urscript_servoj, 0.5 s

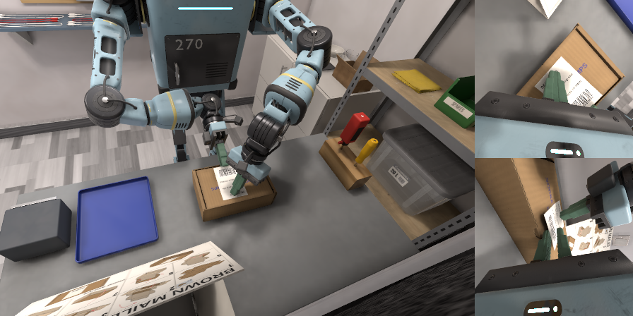R joints 73 19 -102 112 -13 -96 11, 479 -36 90, 94 -2 -34, 34 -1 94, 13. L joints 103 6 -113 63 106 -49 -9, 581 -36 88, 17 -34 -93, -88 -48 1, 0. Torso joints 500. Base. Camera 903 -222 673, -57 31 -76, 34 93 12
servoj([1.2728, 0.3352, -1.7757, 1.9485, -0.2222, -1.6729, 0.1887]) # right
rq_move(225) # right
servoj([1.7986, 0.0961, -1.9672, 1.0951, 1.8484, -0.8497, -0.1495]) # left
rq_move(255) # left
set_torso([0.500])
set_base([0.000, 0.000, 0.0000])

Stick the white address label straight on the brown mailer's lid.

servoj([1.2784, 0.3384, -1.7686, 1.9642, -0.2153, -1.6825, 0.1794]) # right
rq_move(222) # right
servoj([1.7950, 0.0937, -1.9676, 1.0897, 1.8479, -0.8492, -0.1527]) # left
rq_move(253) # left
